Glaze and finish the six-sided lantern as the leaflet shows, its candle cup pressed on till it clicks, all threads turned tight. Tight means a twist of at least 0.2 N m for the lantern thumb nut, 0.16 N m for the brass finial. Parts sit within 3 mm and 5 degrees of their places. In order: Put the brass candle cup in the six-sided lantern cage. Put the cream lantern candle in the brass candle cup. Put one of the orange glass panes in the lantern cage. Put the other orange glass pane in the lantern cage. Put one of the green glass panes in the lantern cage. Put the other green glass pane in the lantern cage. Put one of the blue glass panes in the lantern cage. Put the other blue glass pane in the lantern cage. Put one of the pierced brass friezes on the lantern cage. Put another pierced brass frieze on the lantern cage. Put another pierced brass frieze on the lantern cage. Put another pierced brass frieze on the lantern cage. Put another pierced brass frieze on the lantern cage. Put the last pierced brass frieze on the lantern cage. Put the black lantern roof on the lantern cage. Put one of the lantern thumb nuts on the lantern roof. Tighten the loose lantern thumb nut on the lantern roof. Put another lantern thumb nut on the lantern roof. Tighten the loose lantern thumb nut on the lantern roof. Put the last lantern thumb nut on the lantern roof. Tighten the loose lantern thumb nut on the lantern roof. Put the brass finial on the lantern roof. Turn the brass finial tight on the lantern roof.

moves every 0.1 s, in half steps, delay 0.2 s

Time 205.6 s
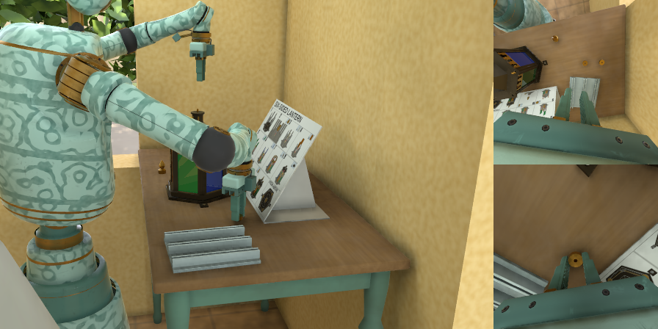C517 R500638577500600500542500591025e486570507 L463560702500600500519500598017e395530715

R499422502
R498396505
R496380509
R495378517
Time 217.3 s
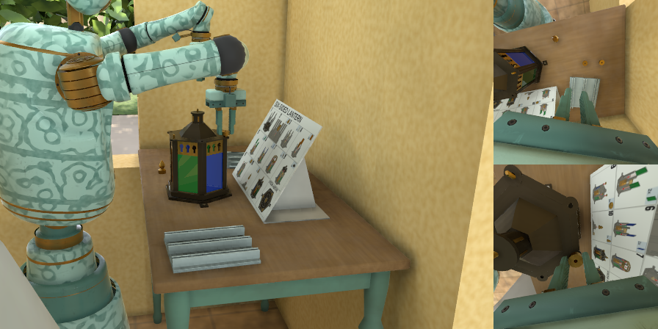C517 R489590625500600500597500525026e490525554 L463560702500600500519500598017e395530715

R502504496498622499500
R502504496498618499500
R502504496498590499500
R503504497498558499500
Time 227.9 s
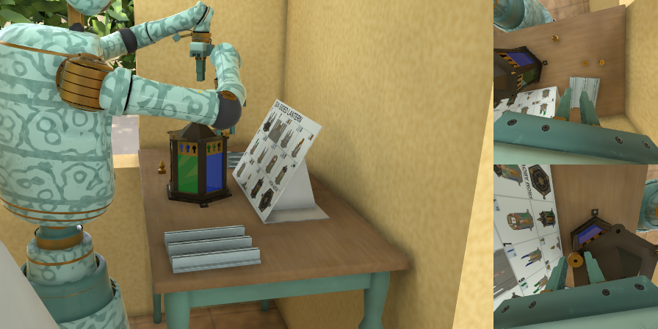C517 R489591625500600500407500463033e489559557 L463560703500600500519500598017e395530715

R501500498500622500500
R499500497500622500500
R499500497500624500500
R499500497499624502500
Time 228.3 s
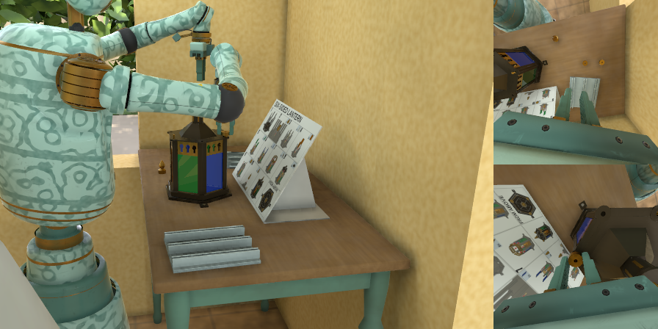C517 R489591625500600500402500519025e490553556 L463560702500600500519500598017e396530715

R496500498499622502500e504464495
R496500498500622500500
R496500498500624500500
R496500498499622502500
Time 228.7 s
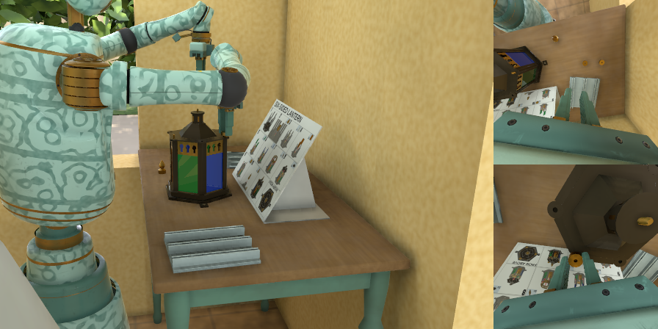C517 R489591625500600500454500589025e492544554 L463560702500600500519500598017e396530715

R496502498499622502500
R498502499500620500500
R498502499500622500500
R498502499500622500500
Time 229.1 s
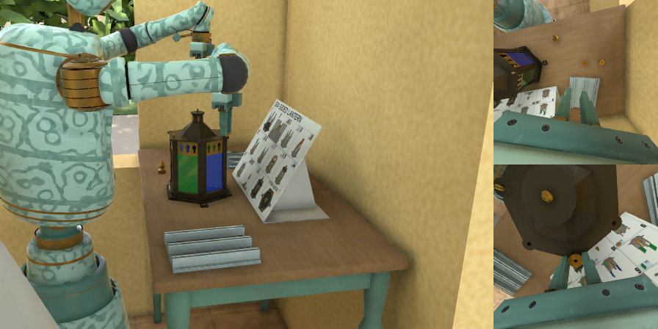C517 R489591625500600500541500591025e492535553 L463560702500600500519500598017e396530715

R498502499500622500500
R498502499500622500500
R498502499500620500500
R498502499499622502500
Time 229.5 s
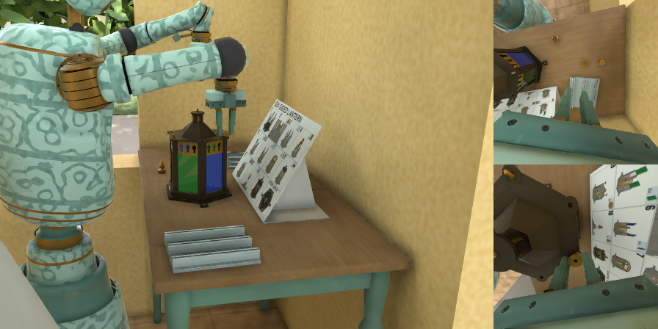C517 R489591625500600500597500525025e490526554 L463560702500600500519500598017e396530715

R499502497500622500500
R501502498500622500500
R501504498500620500500
R501504498498620499500
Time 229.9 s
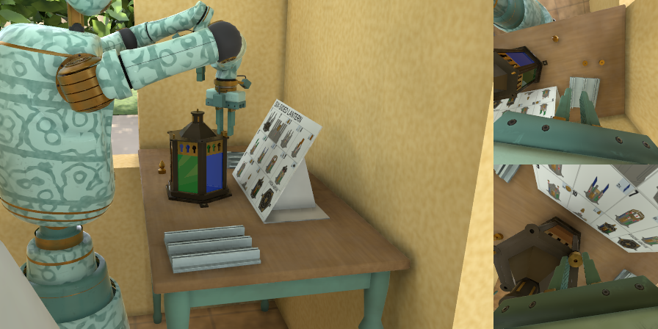C517 R488591625500600500580500440025e488518555 L463560703500600500519500598017e396530715

R501504498498624499500e484474512
R502504496500614500500e497494503
R502504496500572500500
R502502496498528499500
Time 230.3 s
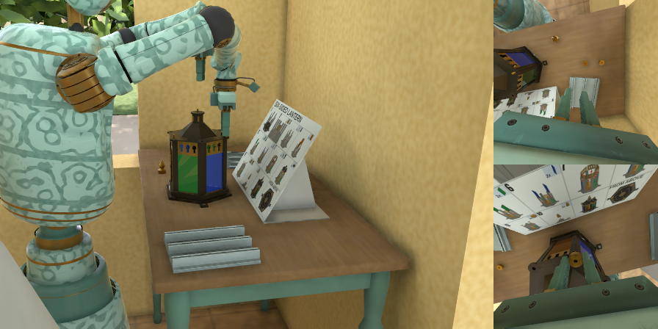C517 R488591626500600500503500400025e484510558 L463560703500600500519500598017e395530715

R502502496498504499500
hold
R501500498500500500500
hold
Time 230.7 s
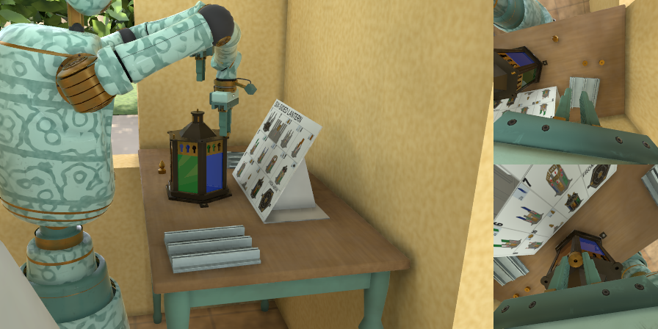C517 R488591626500600500471500404025e483510558 L463560703500600500519500598017e396530715

hold
hold
R500500500500500500500
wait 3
R500500500500500500500
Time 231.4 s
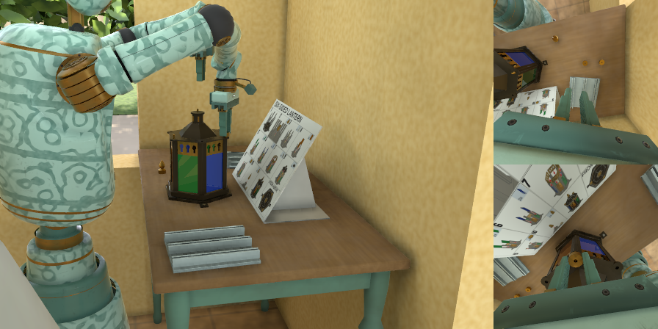C517 R488591626500600500469500405025e483510558 L463560702500600500519500598017e396530715

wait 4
R501500498498446499510
R501502498498396499508
R501502498500378500500
R499500497500378500500
R498498499500378500500
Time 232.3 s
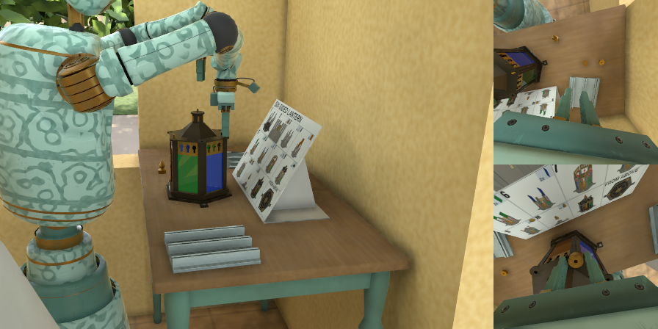C517 R489591626500600499517499401033e486514557 L463560703500600500519500598017e395530715

R497500501500378500500
R498500499500378500500
R498500499500378500500
R500498500500378500500
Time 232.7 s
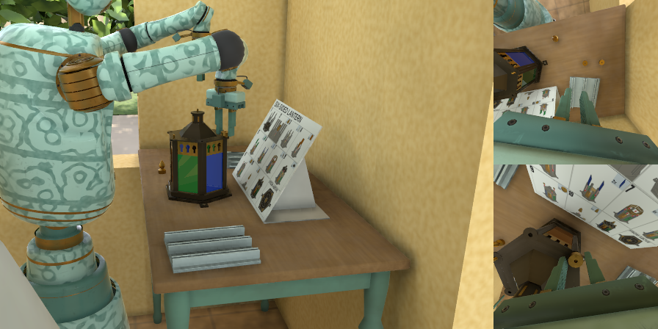C517 R488591625500600500588500452033e490523555 L463560703500600500519500598017e395530715

R499498502500380500500
R500500500500380500500
R498500499500380500500
R498500499500378500500
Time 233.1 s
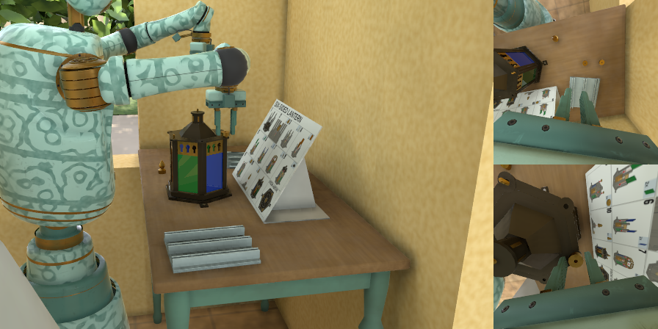C517 R488591626500600500592500539033e492533554 L463560703500600500519500598017e396530715

R498500499500378500500
R498500499501378498500
R498498499501378498500
R498498499500378500500
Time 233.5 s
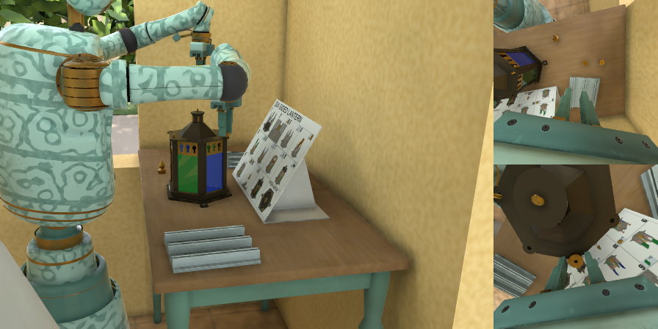C517 R489591625499600499527501596033e492541554 L463560703500600500519500598017e396530715

R499500502500378500500
R499500502500380500500
R498498499501380498500
R499498497501380498500e490544509
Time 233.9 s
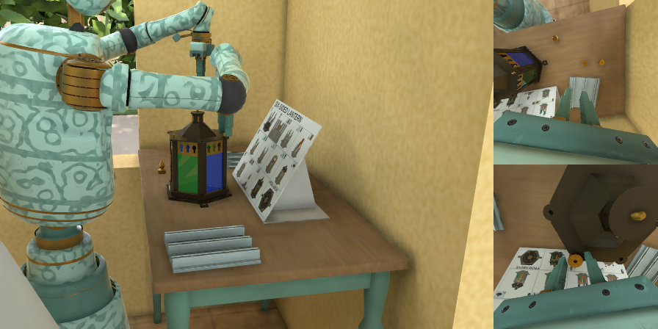C517 R489591626500600499442500581033e491549555 L463560702500600500519500598017e396530715

R498500499500378500500e490534507
R500500500500378500500e496512505
R500498500500388500500
R500498500500428500500
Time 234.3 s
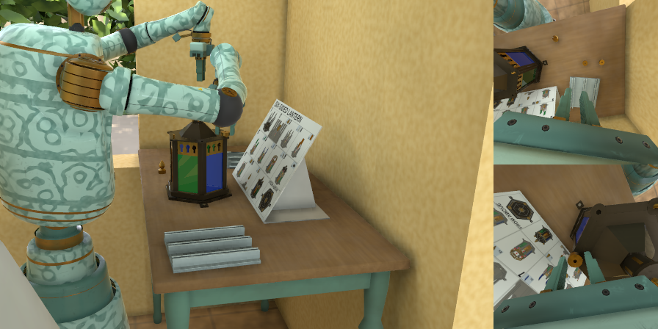C517 R488591625500600500400500506033e489557557 L463560702500600500519500598017e396530715

R498500499500472500500
hold
hold
R498500499500548500467
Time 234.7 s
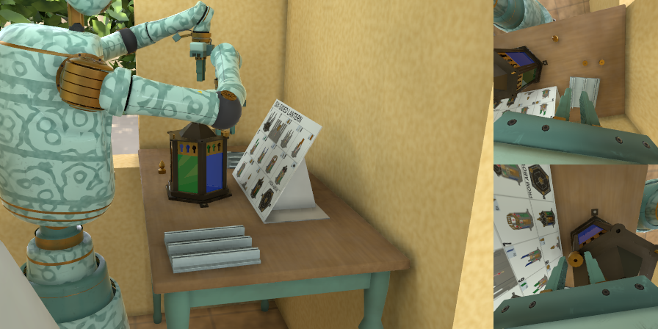C517 R488591625500600500407500463033e489559558 L463560703500600500519500598017e396530715

R500500500500594500500
R498500499500612500500
R498500499500612500500
R498500499500614500500
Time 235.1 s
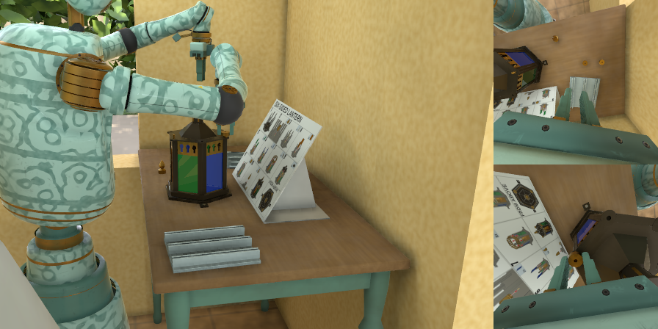C517 R489591625500600500400500505026e490556556 L463560702500600500519500598017e396530715

R498500499500616500500
R496500498499614502500
R496500498499614502500
R496500498499614502500
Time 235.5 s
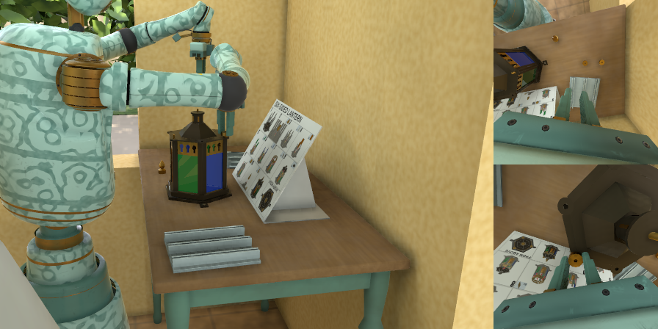C517 R489591625500600500437500577026e492547554 L463560702500600500519500598017e396530715

R496500498499614502500
R496502498500614500500
R496502498500612500500
R497502501499614502500
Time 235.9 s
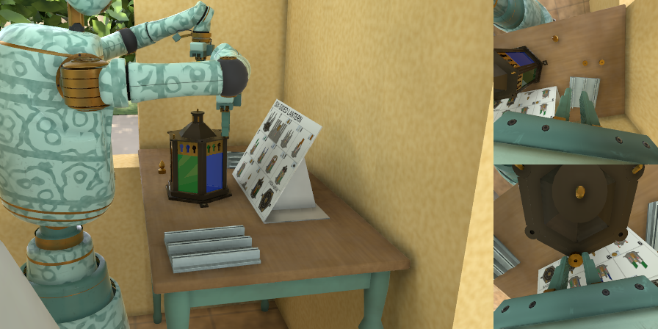C517 R489591625500600500515500599026e492538554 L463560702500600500519500598017e396530715

R497502501499614502500
R498502499500614500500
R498502499500612500500
R498502499500612500500
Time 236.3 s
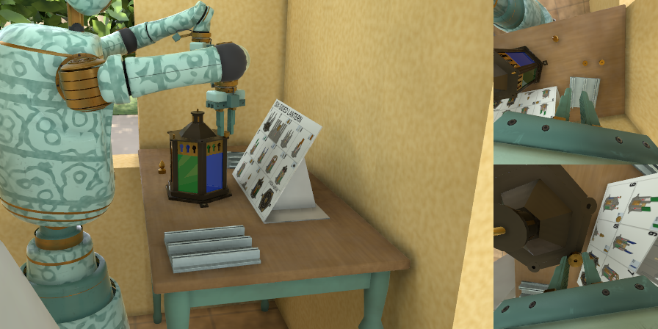C517 R489591625500600500583500555026e491530554 L463560702500600500519500598017e396530715

R498502499500614500500
R498502499500614500500
R498502499500608500500
R500502500500586500500
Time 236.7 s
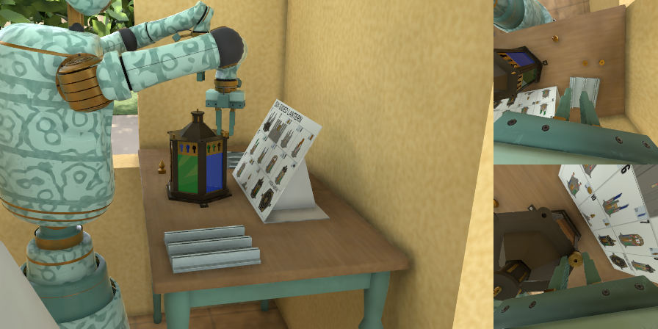C517 R488591625500600500597500476026e489522555 L463560702500600500519500598017e395530715

R500502500500562500500
R500502500500550500500
R501502498500546500500
R501502498500546500500
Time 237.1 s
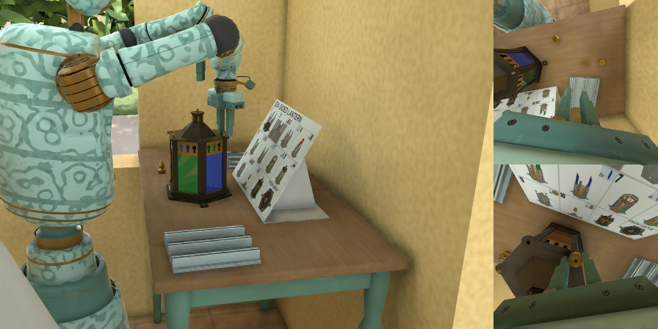C517 R488591625500600500567500426026e487516556 L463560702500600500519500598017e396530715

R501502498500546500500
R501502498500546500500
R501502498500544500500
R500500500500490500500
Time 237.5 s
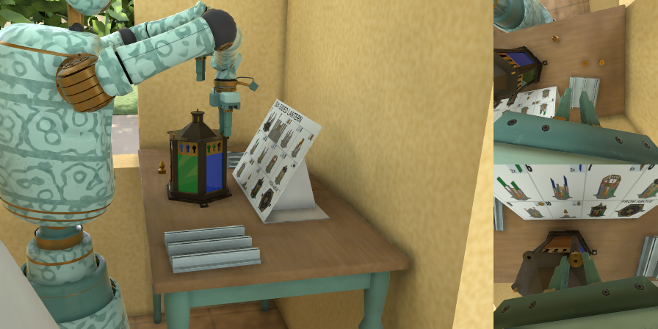C517 R488591626500600500539500408026e485512557 L463560703500600500519500598017e395530715

hold
hold
hold
hold
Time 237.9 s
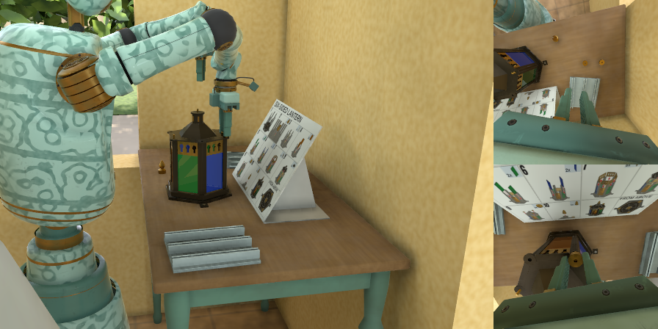C517 R488591626500600500538500407026e485512557 L463560702500600500519500598017e396530715

R501500498500512500500
R501500498500526500500
R501500498500532500500
R501500498500532500500
R501500498500524500500e500500500
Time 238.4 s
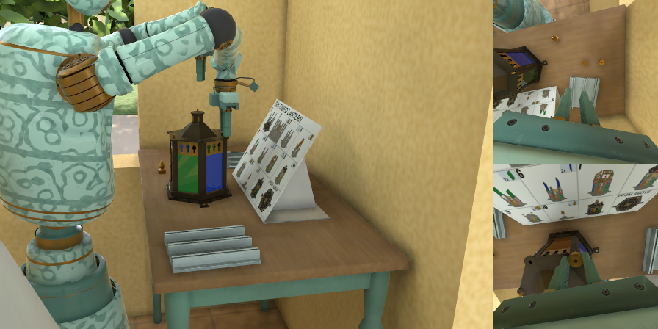C517 R488591626500600500530500405026e484511558 L463560703500600500519500598017e395530715

R498500499500516500500e506510496
R498500499500510500500
R499500497500506500500
hold
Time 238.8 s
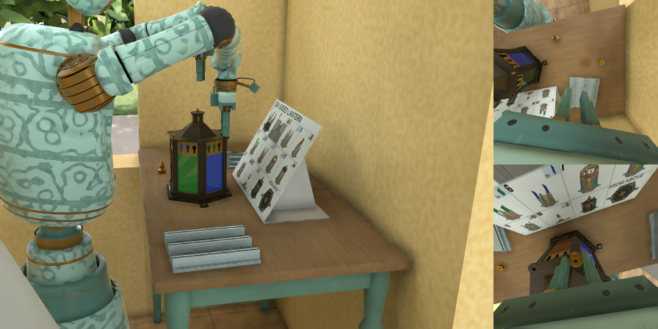C517 R488591626500600500513500401025e484511558 L463560703500600500519500598017e395530715

hold
hold
R501500498500510500500
R501500498500518500500
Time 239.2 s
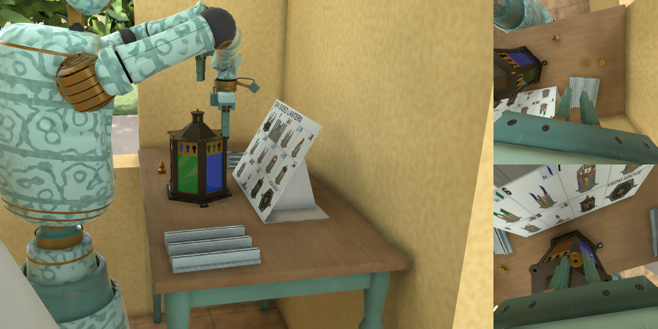C517 R488591626500600500510500401025e485512557 L463560703500600500519500598017e395530715

R501500498500516500500
R499500497500512500500
R499500497498510499500
hold
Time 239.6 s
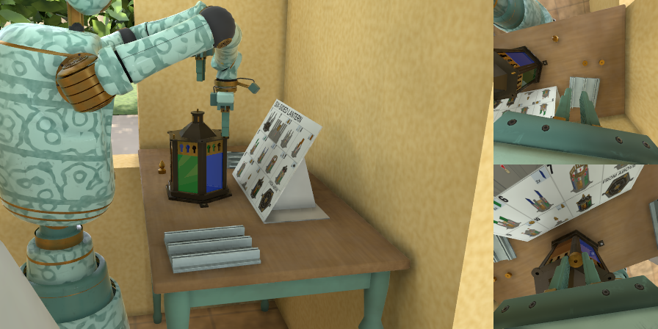C517 R488591626500600500500500400024e484511558 L463560703500600500519500598017e395530715

R499500497500504500500
hold
hold
R499498497500510500500
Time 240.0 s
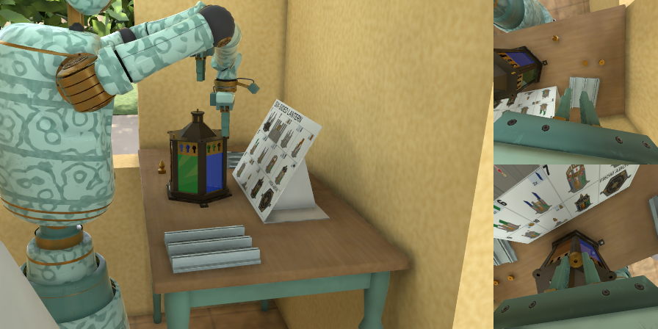C517 R488591626500600500496500400024e484510558 L463560703500600500519500598017e395530715

R499498497500518500500e500500500
R498498499500518500500e502504501
R499498497500516500500e504508500
R499498497500512500500
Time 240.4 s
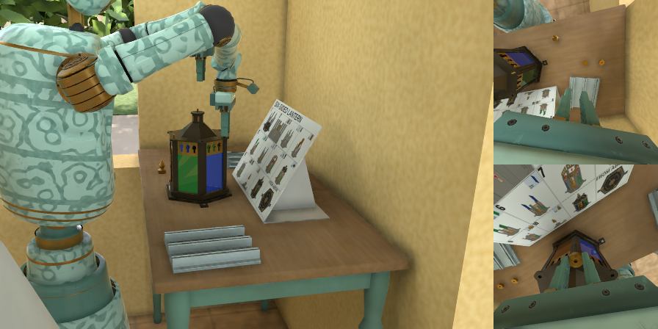C517 R488591626500600500489500401024e484510558 L463560703500600500519500598017e395530715

R499498497500508500500
hold
hold
R499498497500502500510 L497516501500492500527
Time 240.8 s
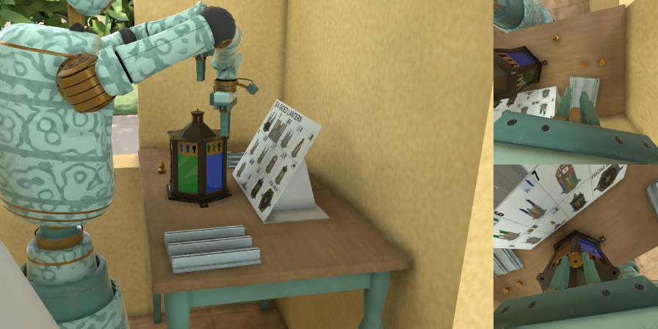C517 R488591626500600500483500401024e484511558 L463560703500600500519500598017e396530715

R499496497 L496540505500482500500
R498480499500500500500 L493568510500470500500
R499462493500496500500 L492592514500460500500
R499444462500484500500 L489608519500452500500
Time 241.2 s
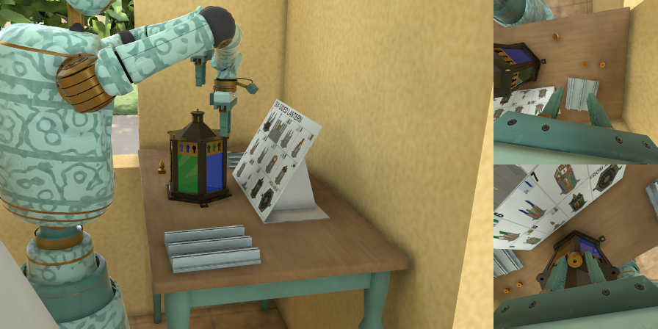C517 R488590625500600500482500402034e484511557 L463566703500600500510500599044e395533715

R496438429500472500500 L490612518501450498500
R498444401500466500500 L491614516503450499500
R495454387498464499500 L490616518502448501500
R496462380497466501500 L491616520500448500500
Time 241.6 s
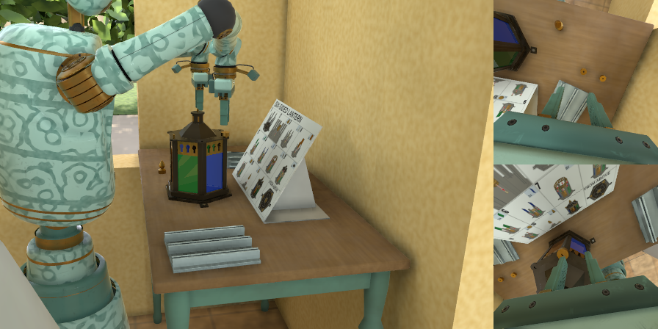C517 R488579615500600501496501400034e484505548 L461589707500600500475500597044e390544717

R496468378497466501500 L492614518501450498500
R496470378497466501500 L490610518501452498500
R495470376497466501500 L491600516501456498500
R495472378497468501500 L494574513501466498500
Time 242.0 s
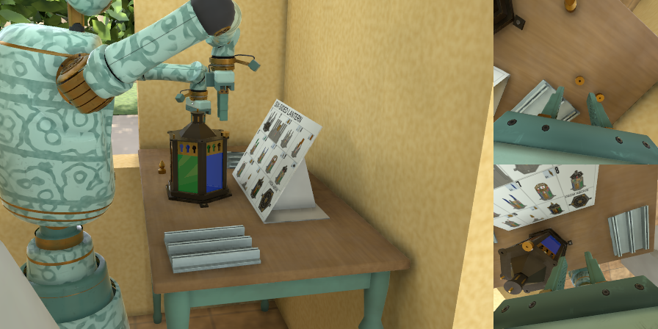C517 R487571590501600501522501402034e485502522 L459614712500600500441500581044e387554717

R496472378497468501500 L497548507501478498500
R497472383497468501500 L497522501501490498500
R495474391497470501500 L500506500
R495482417497478501500
